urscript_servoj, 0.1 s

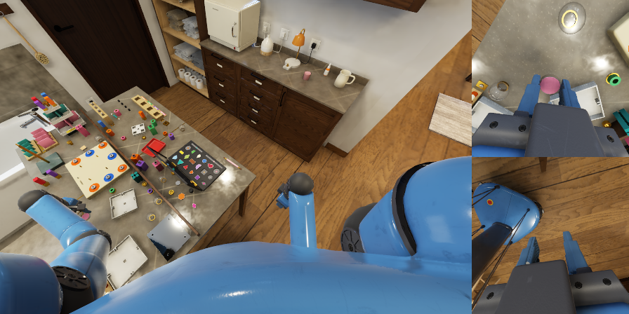R joints 11 -23 135 0 -108 -46, 295 -258 158, 8 -2 -100, 57 -82 6, 42. L joints 52 30 61 0 -90 20, 410 632 87, 1 0 -100, 95 -31 0, 34. Torso joints 828. Base. Camera 98 -12 890, 53 -10 -84, -18 -98 0
servoj([0.1947, -0.3977, 2.3633, -0.0035, -1.8866, -0.8071]) # right
rq_move(142) # right
servoj([0.9014, 0.5183, 1.0612, 0.0013, -1.5723, 0.3511]) # left
rq_move(164) # left
set_torso([0.828])
set_base([0.000, 0.000, 0.0000])

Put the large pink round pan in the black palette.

servoj([0.1963, -0.3957, 2.3612, -0.0028, -1.8870, -0.8084]) # right
servoj([0.8353, 0.4650, 1.2662, 0.0049, -1.7317, 0.4180]) # left
rq_move(175) # left
set_base([0.000, 0.000, -0.0002])
